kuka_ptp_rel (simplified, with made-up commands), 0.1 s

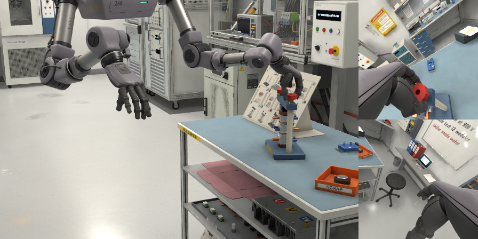R joints 7 24 114 20 -83 10, 502 -367 313, 0 0 -100, 100 0 0, 96, tips 15 -12 123, 26 105 124, 5 106 125, -16 106 122, -40 102 103. L joints 26 -1 73 -37 -90 75, 557 360 245, 0 -1 -100, -21 -98 1, 35, tips 15 -21 125, 23 -71 125, 5 -70 125, -12 -43 56, -28 -40 51. Torso joints 711. Base. Camera 1614 -1287 657, -69 68 -25, 71 71 -1

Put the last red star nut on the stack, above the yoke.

L: PTP_REL {A1 -0.02, A2 0.00, A3 -0.06, A4 0.00, A5 0.06, A6 0.05}
L: GRIP(19.2)
